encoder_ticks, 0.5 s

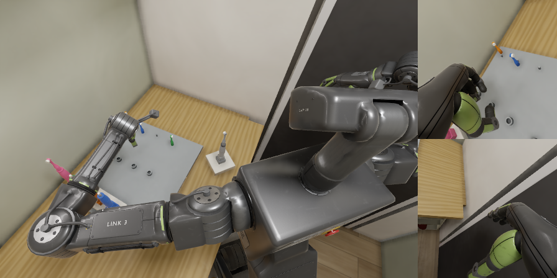R joints 69 105 -29 137 -70 79 -156, 285 -318 350, 0 0 -100, 96 29 0, 96, tips 15 -12 123, 21 106 124, 4 106 125, -13 107 122, -28 104 102. L joints 58 81 -57 118 56 -73 58, 452 395 173, -1 0 -100, -95 -32 1, 15, tips 17 -26 106, 17 -68 108, 7 -44 74, -10 -40 66, -21 -39 59. Torso joints 422. Base. Camera -83 285 848, 54 -22 -81, -31 -95 5
2835,3238,1721,3603,1252,2942,269,96,15,-12,123,21,106,124,4,106,125,-13,107,122,-28,104,102,2703,2969,1401,3394,2682,1219,2708,15,17,-26,106,17,-68,108,7,-44,74,-10,-40,66,-21,-39,59,422,0,0,2048

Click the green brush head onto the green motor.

2835,3237,1723,3602,1253,2944,269,96,15,-12,123,21,106,124,4,106,125,-13,107,122,-28,104,102,2741,2612,1289,3349,2462,864,3136,15,17,-26,106,17,-68,107,7,-44,74,-10,-40,65,-21,-39,59,422,0,0,2048
